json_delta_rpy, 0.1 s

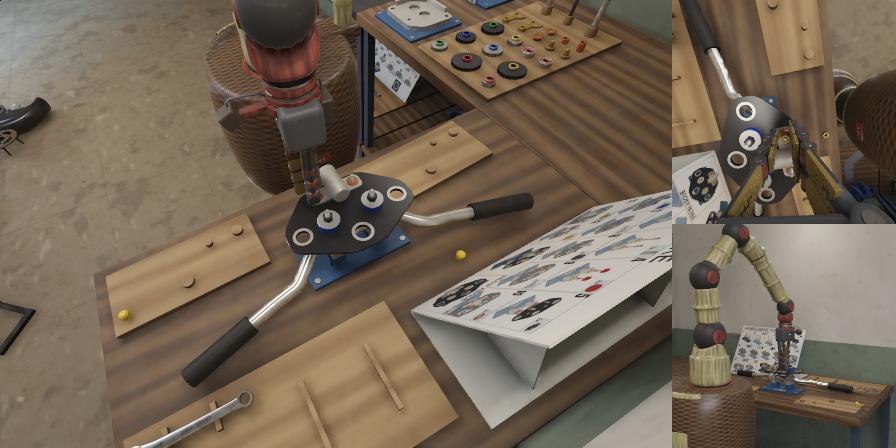R 439 -99 993, -1 0 -100, -100 10 1, 17. Camera 807 -197 1422, -54 20 -82, 43 90 -7

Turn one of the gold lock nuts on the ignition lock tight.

{"arm": {"position": {"x": 1.4, "y": 0.6, "z": -0.2}, "rotation": {"roll": -0.2, "pitch": 0.0, "yaw": 10.0}, "grip": 0.21}}
